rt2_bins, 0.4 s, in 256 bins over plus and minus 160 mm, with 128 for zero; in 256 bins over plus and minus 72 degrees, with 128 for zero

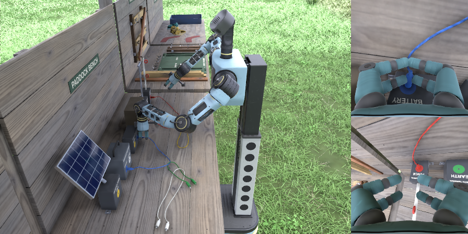R 419 -445 146, 61 -35 -71, 32 93 -18, 25, tips 19 -20 109, 19 21 109, -19 21 109, -19 -21 110. L 522 89 29, 1 0 -100, -12 99 0, 0, tips 19 3 109, 19 -8 109, -19 -11 107, -19 11 107. Base. Camera 234 1498 977, 6 -87 -49, -100 -5 -4

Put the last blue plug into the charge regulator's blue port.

0 127 128 128 128 128 128 198 128 128 128 128 128 128 128 128 128 128 128 128 131 128 128 128 128 128 255 128 128 128 128 128 128 128 128 128 128 128 128 128 128 128
